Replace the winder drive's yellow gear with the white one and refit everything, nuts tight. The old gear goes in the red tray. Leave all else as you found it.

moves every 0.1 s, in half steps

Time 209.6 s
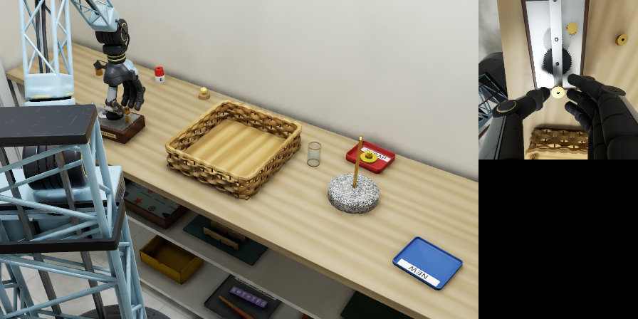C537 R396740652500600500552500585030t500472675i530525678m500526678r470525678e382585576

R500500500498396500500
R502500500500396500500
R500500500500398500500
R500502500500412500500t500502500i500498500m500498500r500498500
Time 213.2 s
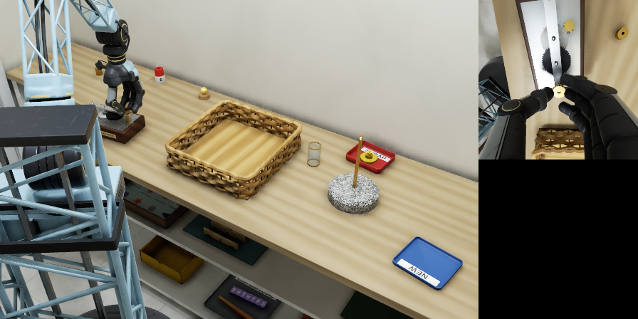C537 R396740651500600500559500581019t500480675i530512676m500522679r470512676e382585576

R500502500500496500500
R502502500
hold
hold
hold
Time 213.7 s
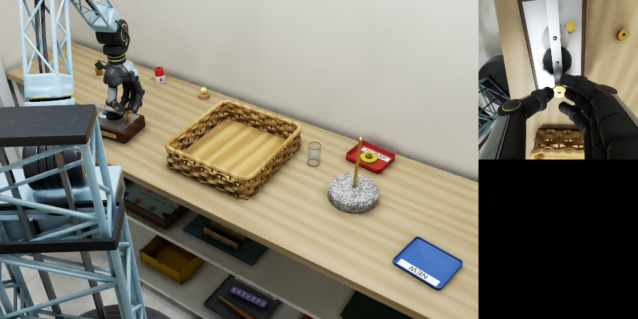C537 R396740651500600500557500582018t500480675i530512676m500522679r470512676e382585576

R500500500
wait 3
Rt500506498m500491497
R502502502502498500500t500501500m500498500
R502500502t500499500i500501500m500501500r500501500
R502496502
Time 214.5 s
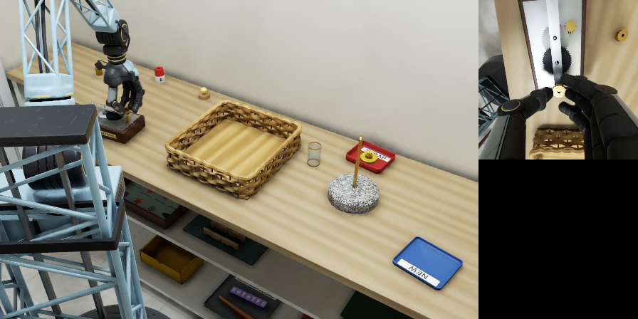C537 R397740651500600500556500583020t500479676i530512676m500523679r470512676e382585575

R500480502t500500499i500502500m500501500r500502500
R499462510t500500499i500502500m500502500r500502500
R497458538504500500500t500496500i500506501m500504500r500506501
R496468572508498499500t500492500i500512501m500506499r500511501
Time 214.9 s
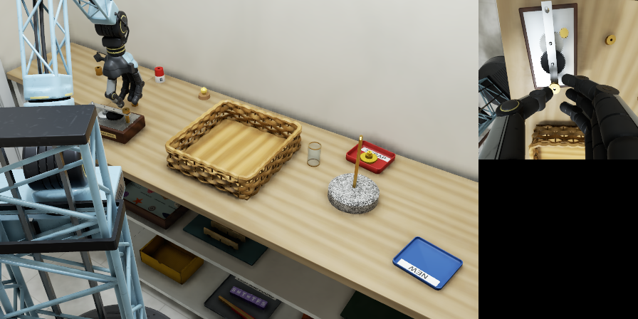C537 R396734654500600502556499583023t500478675i530514676m500525679r470515676e382583573

R493484604516496497500t500493501i500512502m500504499r500511502
R491490620522492498500m500502499r500509501
R491496626522492500500i500505501r500505501
R493506626514490499500m500499500
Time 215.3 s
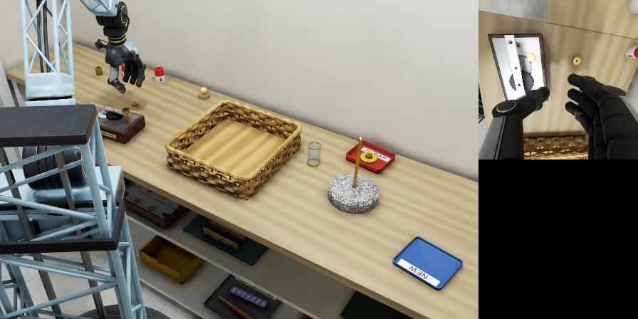C537 R395731677501599513552488584033t500472676i530526678m500528678r470526677e381588581

R492532614502490498500t500499500e517560582
R493556600490490499500e522578596
R497582576484492501500t500499500
R497602554482494500500
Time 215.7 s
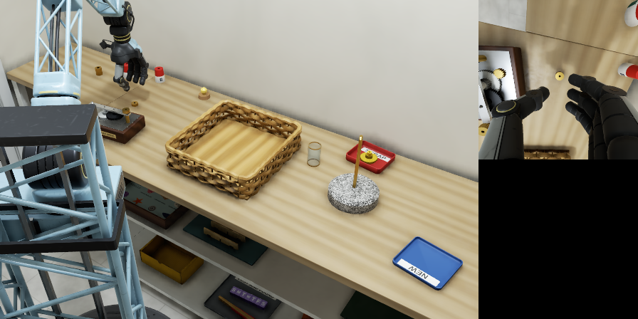C537 R394743698501600507546494589033t500471676i530527678m500527678r470527678e384603599

R498604528484496501500
R499586514490498501500
R500554504
hold
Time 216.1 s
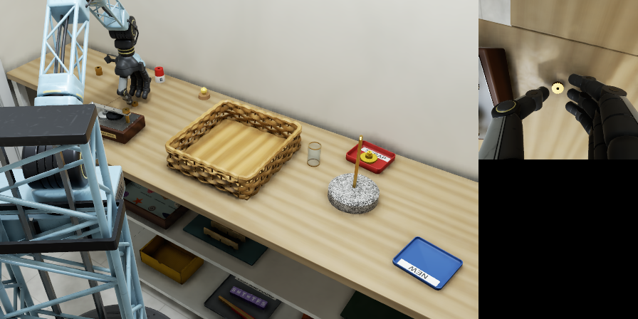C537 R394758701500600500545500589033t500471676i530527678m500527678r470527678e385617611

hold
hold
hold
R500502500t500502500i500499500m500498500r500499500
R500506498500498500500t500503499
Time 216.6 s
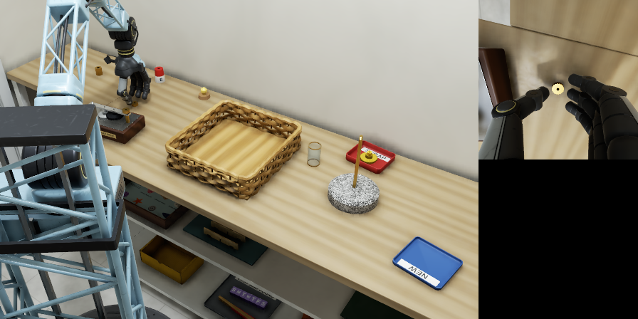C537 R394758701500600500545500589033t500471676i530527678m500527678r470527678e385617611

R500510498t500506498i500497499m500497499r500498499
R500514498t500501500i500500501m500499500r500501500
R500512498i500499500r500500501
R500512500t500498501r500500501
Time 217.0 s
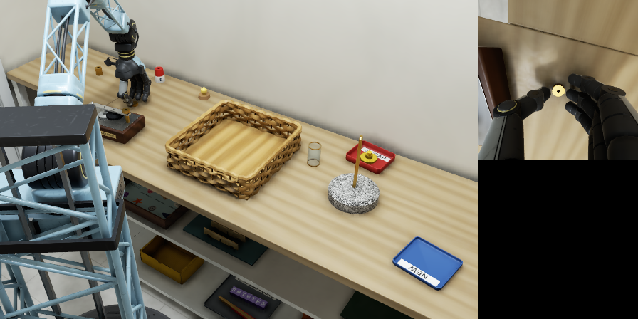C537 R394760701500600500544500590028t500474675i530526678m500525678r470526678e385618612

R500512500
R500514500
R500512498
R500510500
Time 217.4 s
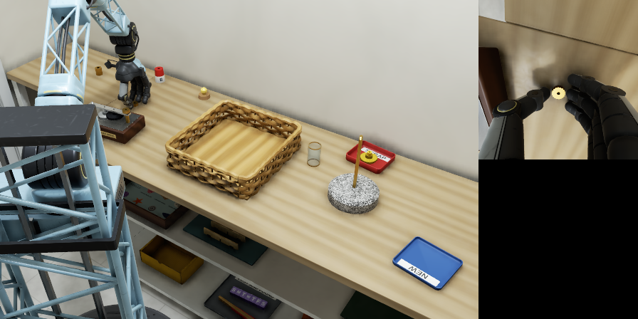C537 R394763701500600500544500590029t500473676i530525678m500525678r470526678e385619613

R500508500
R500506500
R500500500
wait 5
Rt500503500i500497500m500497500r500497500
Rt500504500i500495500m500495500r500495500
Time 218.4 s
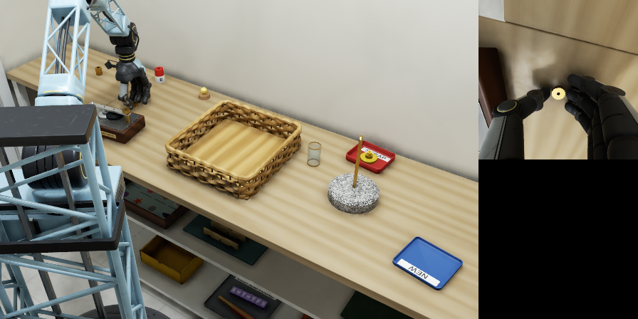C537 R394763701500600500544500590029t500473676i530525678m500525678r470525678e385619613

Rt500504500m500495500r500495500
Rt500504500i500495500m500495500r500495500
Rt500501500i500495500m500499500r500495500
Ri500501500r500499500
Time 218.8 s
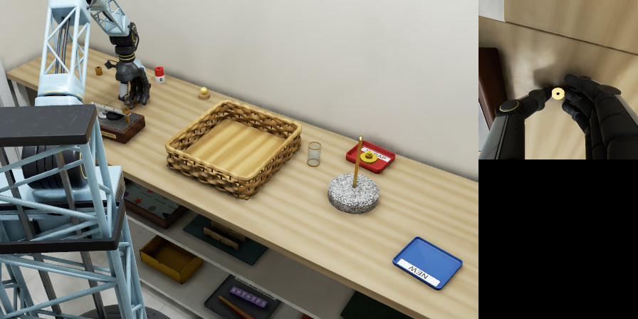C537 R393763701500600500544500590022t500476676i530518678m500521679r470519678e385619613

Rt500504499i500500499m500498499r500499499
Rt500506498i500500499m500496498r500499499
hold
Ri500498500m500495499
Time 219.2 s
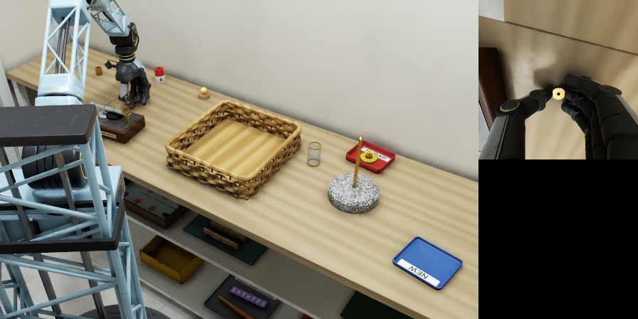C537 R394763701500600500544500590021t500478675i530519677m500522678r470518677e385619613

Rr500499500
hold
hold
R500470500498492500500m500494498
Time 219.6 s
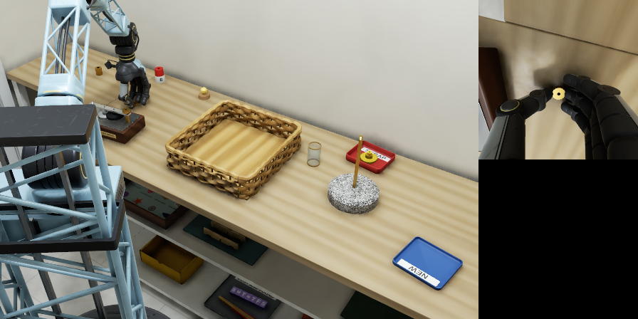C537 R394763701500600500544500590020t500478675i530517677m500522679r470517677e385619613

R498438498498478500500
R496418496500448500500
R497422494500418502500
R495438493498400502500
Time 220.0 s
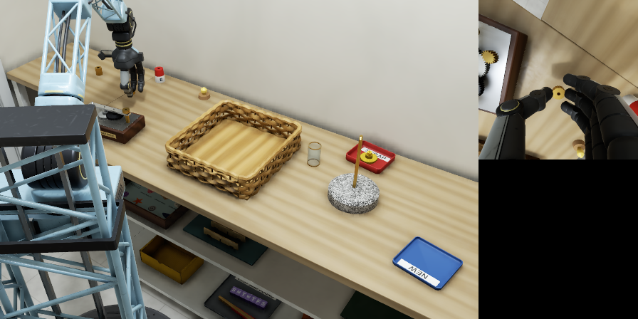C537 R393748700500600500504500600020t500478675i530517677m500522678r470517677e389612607

R493450491498396500500
R489458489500394500500
R487462487500394500500
R487464485500396502500
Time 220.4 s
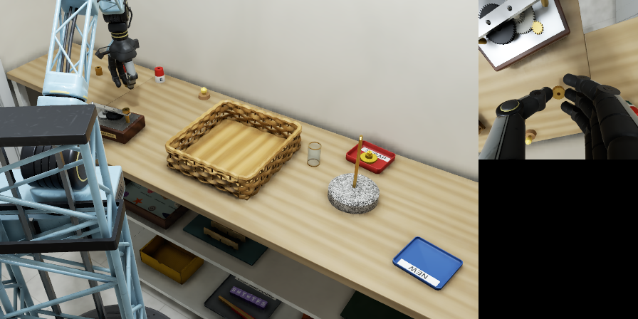C537 R391739697500600500435500576020t500478675i530517677m500522678r470517677e397607602

R481468482500396502500
R480470478500396500500
R478474476500396500500
R474478474500396500500
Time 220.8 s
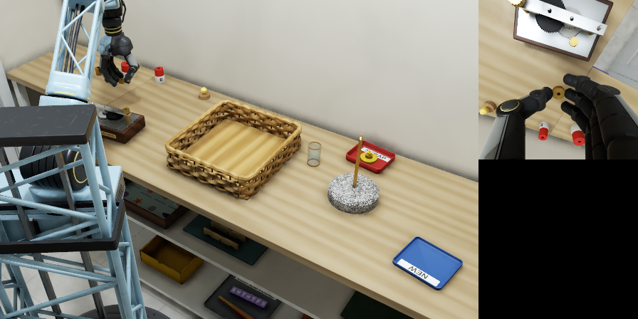C537 R386734693500600500401500514020t500478675i530517677m500522678r470517677e404603598

R472488471498394500500
R471490469498392500500
R471494469500390500500
R473496469500390502500
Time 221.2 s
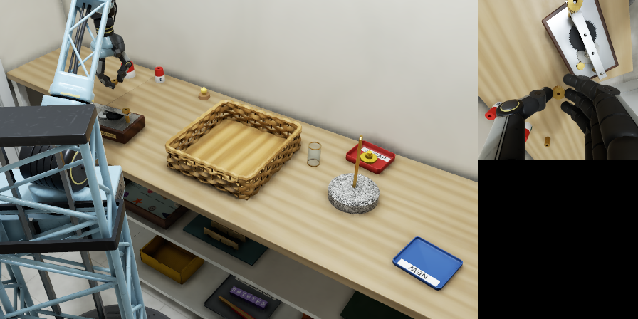C537 R381732687500600500419500442020t500478675i530517677m500522678r470517677e410602594

R471500467500390502500
R469500467500392502500
R469502467500392500500
R469500467500390500500
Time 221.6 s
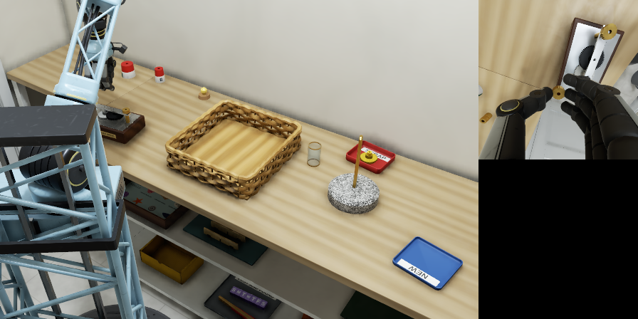C537 R374732680500600500481500402020t500478675i530517677m500522678r470517677e417602592

R465502463498390500500
R460504454498390502500
R456510452500406502500e542520502
R458520454500434502500e549532510
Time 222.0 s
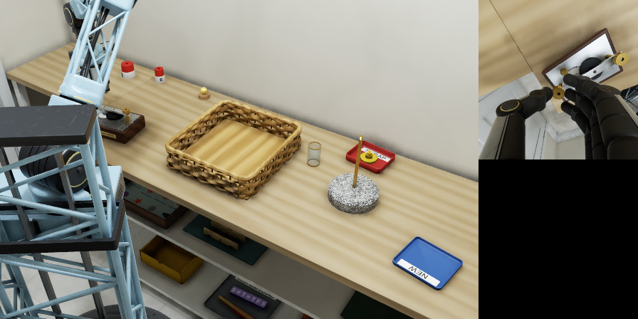C537 R366733672500600500549500413020t500478675i530517677m500522678r470517677e424604592

R471520467500466500500e541534514
R485512485500488500500
hold
hold
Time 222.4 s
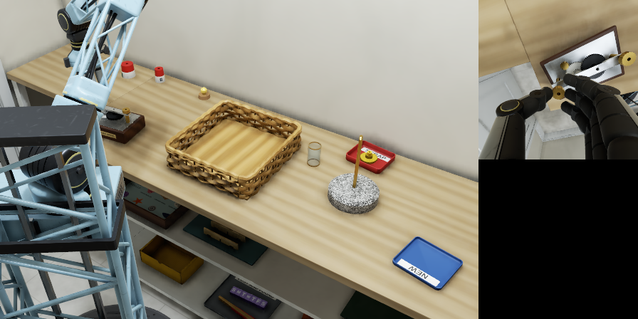C537 R363735669500600500558500418020t500478675i530517677m500522678r470517677e429609594

hold
hold
R500504500e510508505
R500510500e517516508
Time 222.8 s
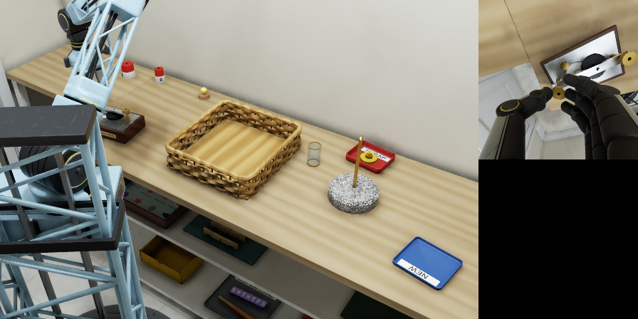C537 R363736669500600500557500418020t500478675i530517677m500522678r470517677e430609594

R502514498500498500500e521520510
R502512498e517518508
R500510498e511512507
R500512500
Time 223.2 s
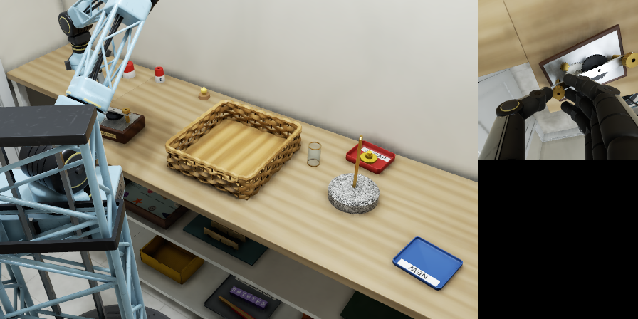C537 R364738668500600500558500419020t500478675i530517677m500522678r470517677e433613596

R500512500
R500510500
R500506500
R500504500
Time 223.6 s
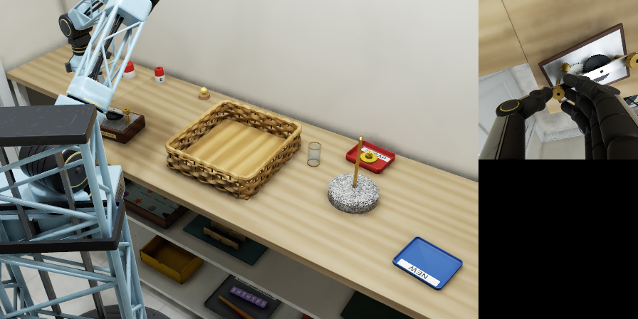C537 R363740669500600500558500419020t500478675i530517677m500521678r470517677e433614597

hold
hold
R500500500500540500500
R500500500500580500500
R498500500500600500500
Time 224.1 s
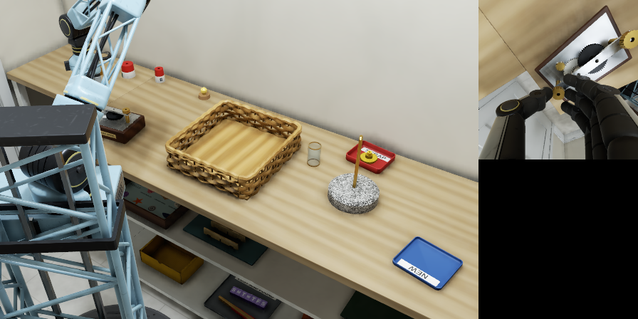C537 R363740668500600500527500404020t500478675i530517677m500521678r470517677e429611596

R498500498500600500500
R500500498500602500500
R498500500500602500500
R500500500500602500500
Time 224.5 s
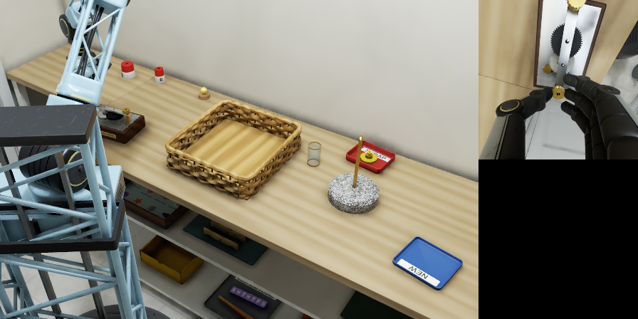C537 R363740668500600500466500406020t500478675i530517677m500521678r470517677e419604593

R500500500500602500500m500494498
R500500500500604500500t500503499
R500500500500606500500e455482492
R500500500500606500500
